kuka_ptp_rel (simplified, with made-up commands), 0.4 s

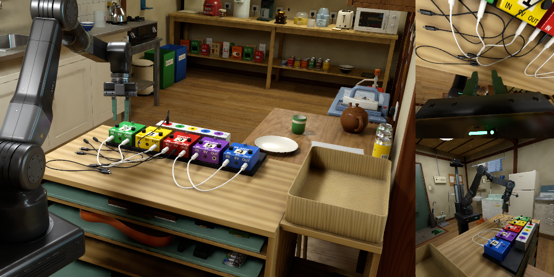R joints -24 44 67 -5 86 -14, 567 136 172, -23 -20 -95, 63 -77 1, 28. Torso joints 449. Base. Camera -536 -970 720, 77 52 -37, 57 -82 5

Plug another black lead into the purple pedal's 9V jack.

PTP_REL {A1 1.43, A2 -8.11, A3 13.27, A4 6.14, A5 -14.13, A6 25.86}
